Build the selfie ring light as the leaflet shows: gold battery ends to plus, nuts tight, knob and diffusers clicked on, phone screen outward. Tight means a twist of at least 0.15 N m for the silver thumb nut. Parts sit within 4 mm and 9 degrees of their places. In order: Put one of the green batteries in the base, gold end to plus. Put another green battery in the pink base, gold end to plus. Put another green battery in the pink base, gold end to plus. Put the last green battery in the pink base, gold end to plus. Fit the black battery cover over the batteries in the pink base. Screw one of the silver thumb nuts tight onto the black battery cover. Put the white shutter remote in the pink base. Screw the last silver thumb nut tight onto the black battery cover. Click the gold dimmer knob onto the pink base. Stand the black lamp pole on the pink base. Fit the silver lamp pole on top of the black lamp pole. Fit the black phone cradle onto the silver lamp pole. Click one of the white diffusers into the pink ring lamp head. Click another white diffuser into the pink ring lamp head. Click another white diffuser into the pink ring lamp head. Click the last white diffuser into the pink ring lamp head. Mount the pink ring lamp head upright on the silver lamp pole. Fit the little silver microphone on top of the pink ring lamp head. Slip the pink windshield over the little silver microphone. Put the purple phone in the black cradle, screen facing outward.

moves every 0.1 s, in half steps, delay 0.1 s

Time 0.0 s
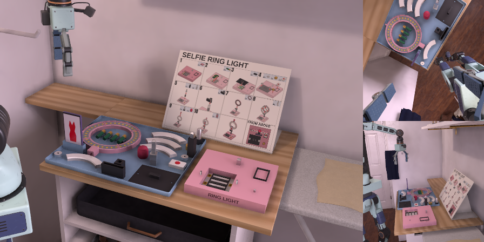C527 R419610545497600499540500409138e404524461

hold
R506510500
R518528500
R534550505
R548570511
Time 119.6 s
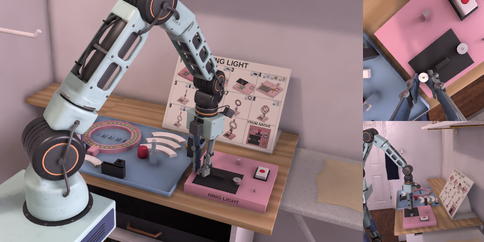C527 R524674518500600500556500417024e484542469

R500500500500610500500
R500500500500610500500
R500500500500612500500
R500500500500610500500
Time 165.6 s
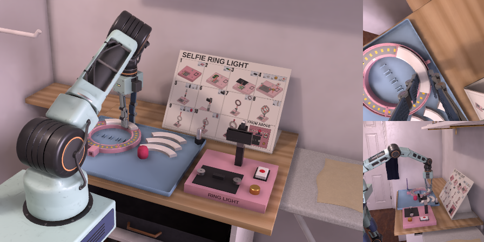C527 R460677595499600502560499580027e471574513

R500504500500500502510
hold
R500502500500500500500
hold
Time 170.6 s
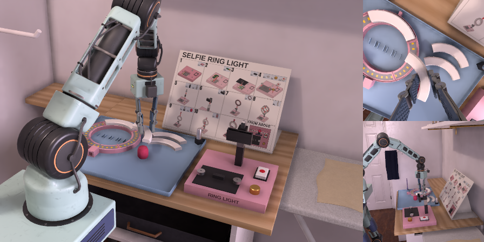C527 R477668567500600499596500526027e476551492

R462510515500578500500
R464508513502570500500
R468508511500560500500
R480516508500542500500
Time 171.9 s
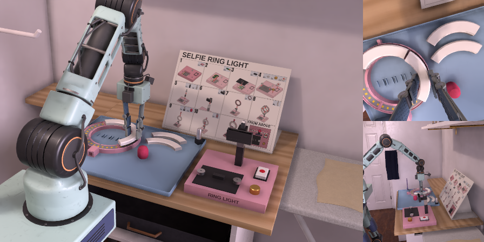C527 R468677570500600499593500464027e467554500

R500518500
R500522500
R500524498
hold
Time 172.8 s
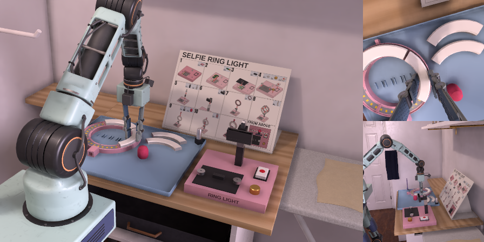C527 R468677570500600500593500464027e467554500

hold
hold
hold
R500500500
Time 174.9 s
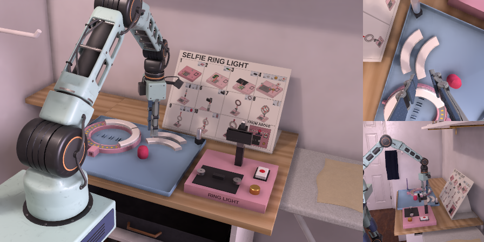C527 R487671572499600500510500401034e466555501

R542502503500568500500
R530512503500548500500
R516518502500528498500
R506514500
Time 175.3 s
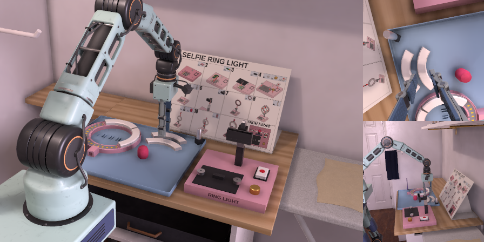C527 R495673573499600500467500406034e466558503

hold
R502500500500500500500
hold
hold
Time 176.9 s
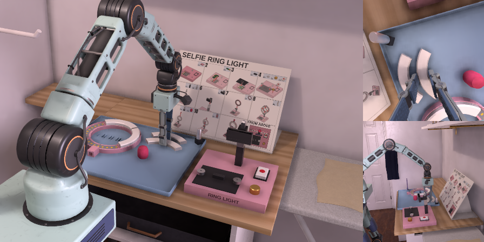C527 R495681573500600500464500407028e467561506

hold
R500488500
R500474500
R500460500
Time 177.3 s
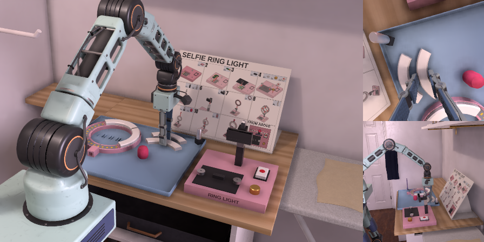C527 R495679573500600500464500407027e467560505

R492454502500496500500
R462460507500474500500e490478484
R426476514500452500500
R404490518500438500500
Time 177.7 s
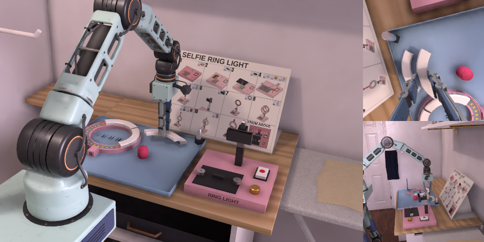C527 R490671574500600501477501403027e464555502

R396498520498432500500
R394502520500430500500
R394502520500430502500
R394500520500430502500
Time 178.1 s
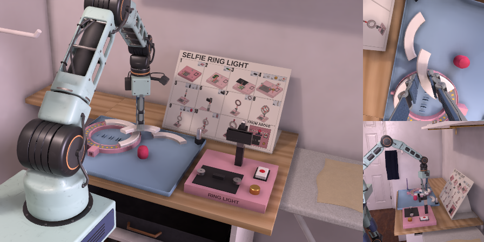C527 R467670578500600500527500404027e458555503

R391502522500428502500
R394502520500428500500
R396502518500430500500
R402502518502436500500
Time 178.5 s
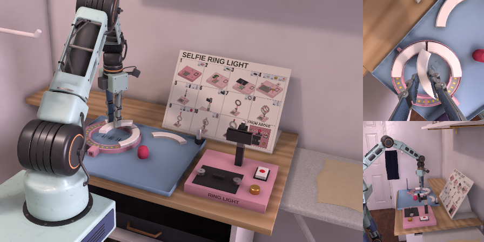C527 R444670582500600500573500432027e451557507

R416504516500444502500
R440510511500460502500
R468516507500480500500
R486514504502492500500
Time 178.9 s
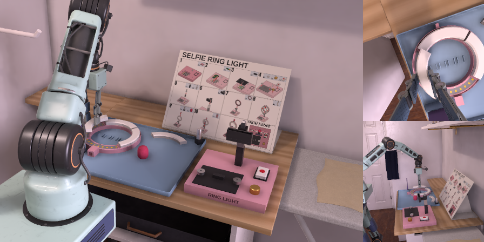C527 R428672585500600500593500462027e447561510

hold
hold
hold
R502514500
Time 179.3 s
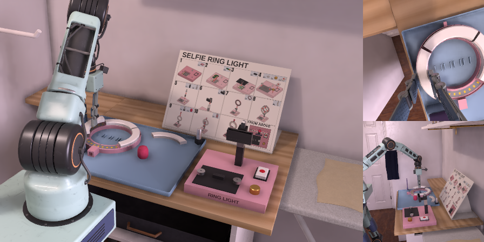C527 R427673585500600501593500464027e446561510

R502526500e506514510
R500528500e506514510
R500520500
R500518500
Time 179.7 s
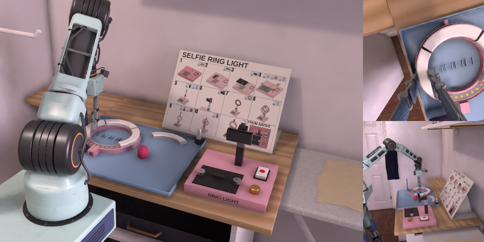C527 R427677585500600500593500464027e447563512

R500524500
hold
R500522500
hold
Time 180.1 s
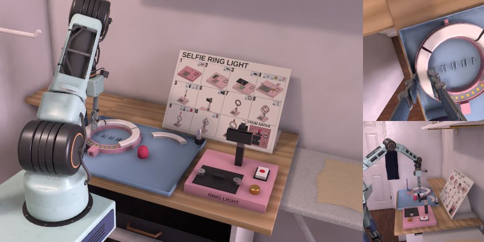C527 R427677585500600501593500464027e447563512

hold
R500516500
R500508500
R500500498
R500494498
hold
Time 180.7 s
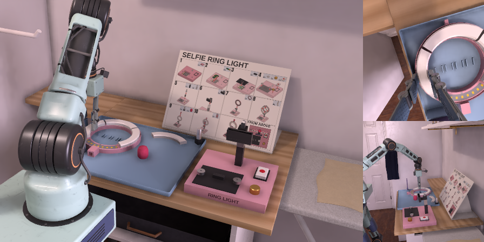C527 R427677585500600501593500464027e447562511

R500494500
hold
hold
R500502500
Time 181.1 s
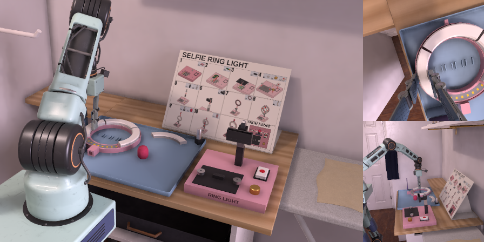C527 R427677585499600501593501464027e448562511

R500506500500500498510
hold
hold
hold
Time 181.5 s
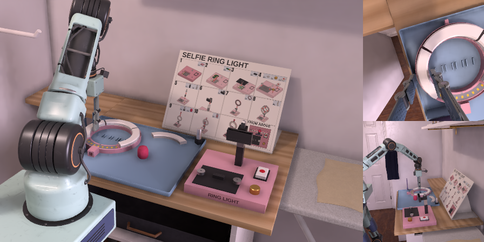C527 R427677585500600501593500464037e447562512

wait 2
R500480500
R506462498500506500500
R540464495500530500500
R578480492500556500500
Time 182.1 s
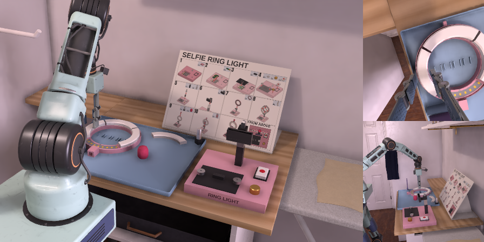C527 R428672585500600501592500460037e448559509

R602494490500574502500
R610500489500582502500
R610502489500584500500
R610502489500584500500
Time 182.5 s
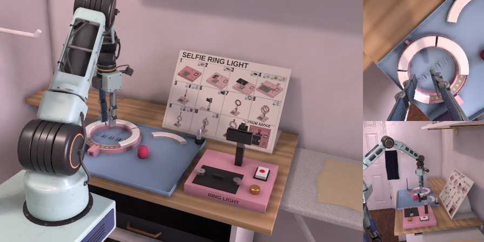C527 R450671583500600501556501417037e454556506

R608500488500580500500
R612500489500582500500e534504497
R610502489500582500500
R610502489500582500500
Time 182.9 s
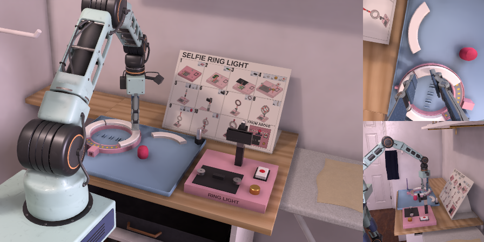C527 R474671580500600501498501400037e461557505

R608502488500580500500
R608502488500582500500
R598502490500574500500
R590502490500566498500
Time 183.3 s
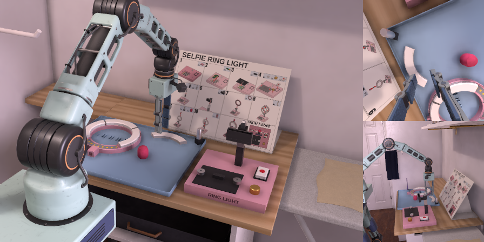C527 R498671578499600501440500420037e467561506

R560510493500546498500
R534518497500526500500
R514514500500510500500
hold
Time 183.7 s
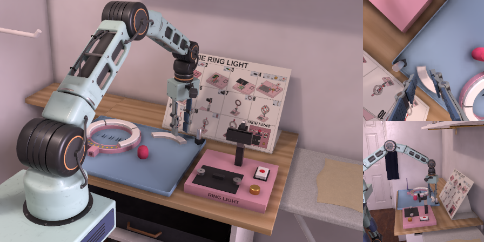C527 R509674577499600501419500441037e471565508

hold
hold
R500516500
R500532500
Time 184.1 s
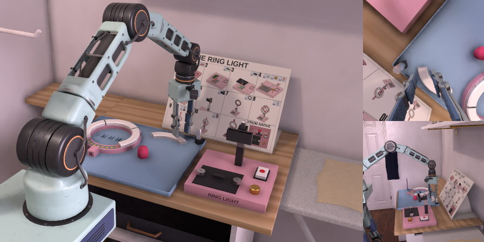C527 R509674577500600501419500441037e470566508

R498536500
R498528498
R500514500
hold
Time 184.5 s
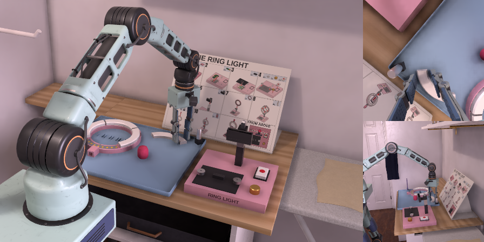C527 R509681577500600501419500441037e471568509

R500500500
R500500498500500500463
hold
hold
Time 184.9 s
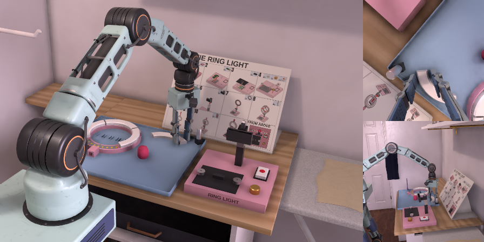C527 R509681577500600501419500441034e471568509

hold
hold
hold
hold
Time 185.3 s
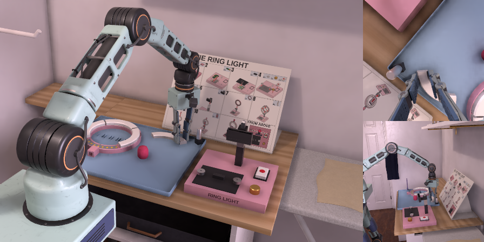C527 R509681577500600501419500441027e471568509

hold
R500488500
R500474500
R498458500
R494454500500494500500
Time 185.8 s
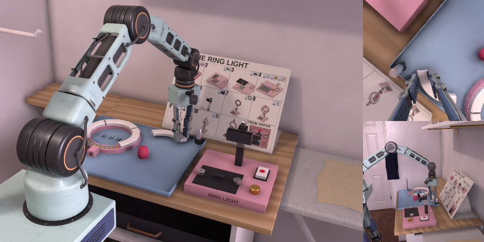C527 R509676577500600501419500441027e470566508

R472460497498468500500
R448474493498442500500
R432488490500424500500e487464476
R426498488500418500500e491468478
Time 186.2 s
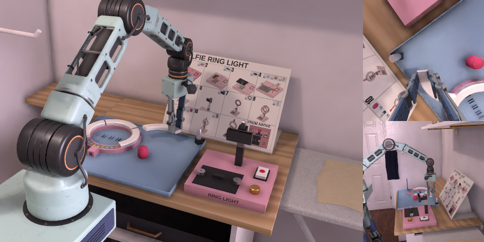C527 R499670575500600501448501415027e467559504

R428500488500418500500
R426500490498416502500
R426500490498418502500
R428502488500418500500
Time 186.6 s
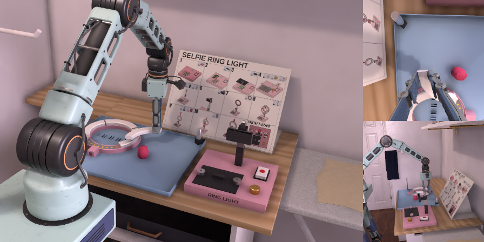C527 R483670573500600500508500400027e464553500

R428502488500418500500
R428500488498418502500
R428500490498416502500
R426502490500416502500
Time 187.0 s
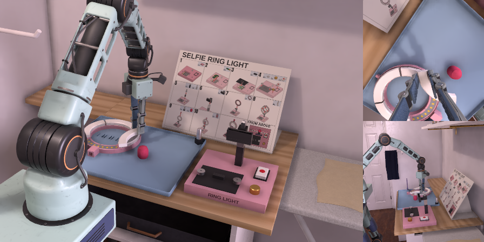C527 R468670571500600500565500424027e462550498

R426502488500418502500
R428500488500418500500
R426500490500416500500e498498498
R426500490500418502500e500502500
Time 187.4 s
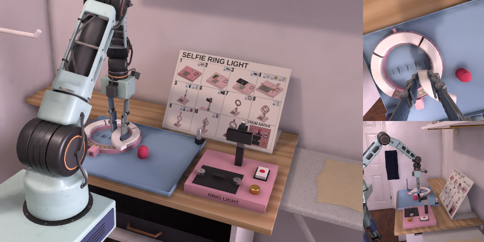C527 R451670568500600500597500477027e460549497

R428502488498418502500e498504504
R426502488500416500500e496504506
R432502490500424500500
R440502491500432500500
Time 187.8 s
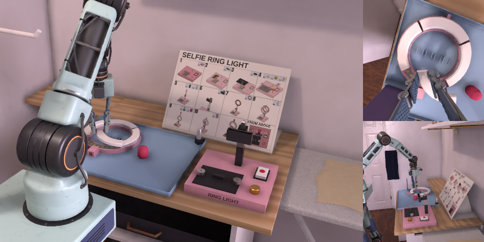C527 R436671566500600500593500537027e460550498

R460510495500454502500
R476518495500472502500
R490514498
R496504500500496500500
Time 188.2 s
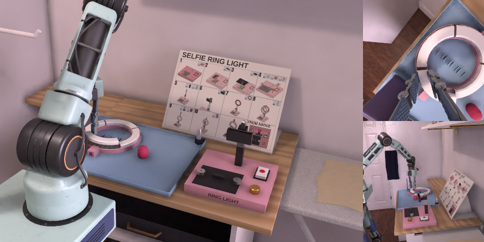C527 R430673565499600500581501559027e459551500

hold
hold
R500514500
R500526500500500498500
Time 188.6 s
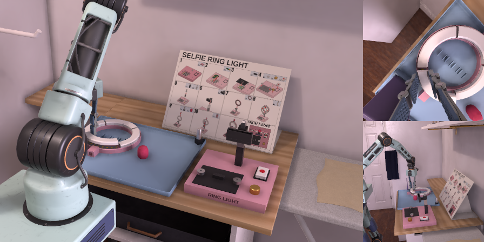C527 R430674565500600500581501559027e459552500

R500526500
R500518500
R502516500502500500500
R502522500
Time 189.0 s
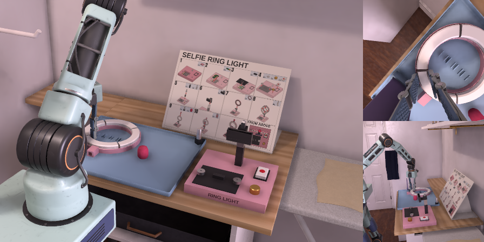C527 R430677565501600500581499559027e458553502

R502526500
R502532500
hold
hold
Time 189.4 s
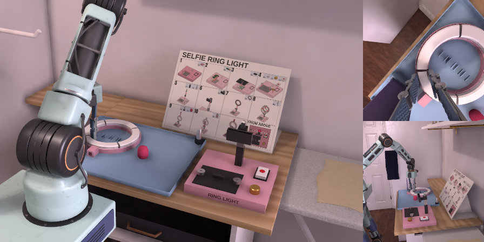C527 R430678565500600501581499559027e458553502

R502522500
R502512500
R500502500500500500500
R500494500
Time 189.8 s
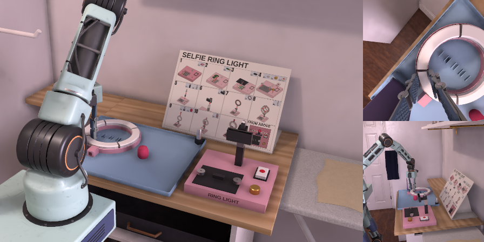C527 R430678565500600501581499559027e458553502

hold
R500494500
hold
hold
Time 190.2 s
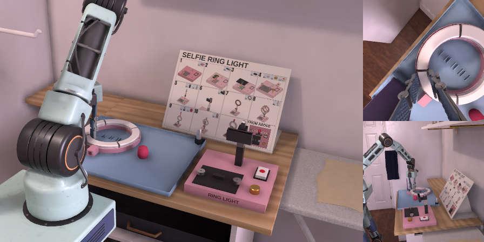C527 R430677565500600500581500559027e458552501

R500502500
R500504502502500498510
R500504500
hold
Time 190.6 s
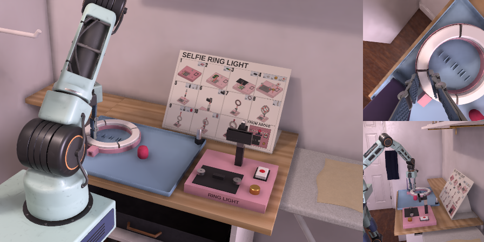C527 R429677565500600501581499559036e458552501

R500500500500500500500
hold
hold
hold
R500480500
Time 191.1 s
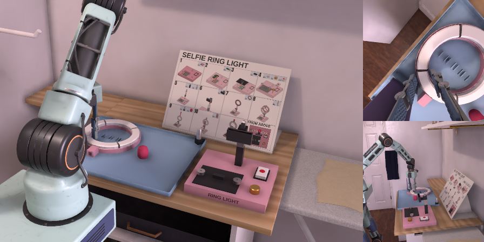C527 R429677565500600501581499559037e458552501

R502460500498504500509
R514452496492518502500
R526458497486536504500
R538478497478554505500
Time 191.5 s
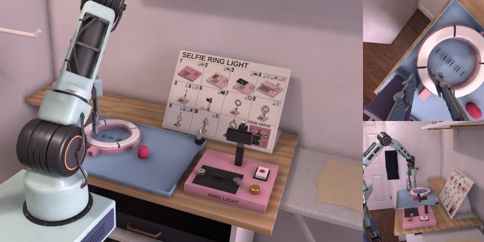C527 R431669565500600498586502551046e459550499

R546496495474564507500
R548506493474568509500
R550506493474570507500e538536519
R548506495472568507500
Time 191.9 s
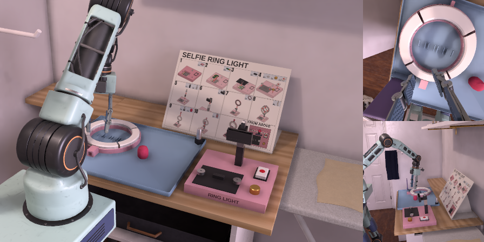C527 R441668564489598482599512504046e465556502

R548506495472568507500
R548506495474568507500
R548506495474568507500
R548504495474568507500
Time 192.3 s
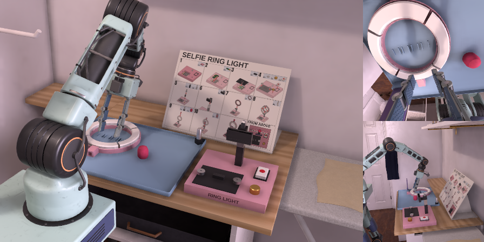C527 R451669563471592472587513452046e473563505

R548504495474568507500
R544504495476562507500
R538506497480554506500
R522512497486538504500
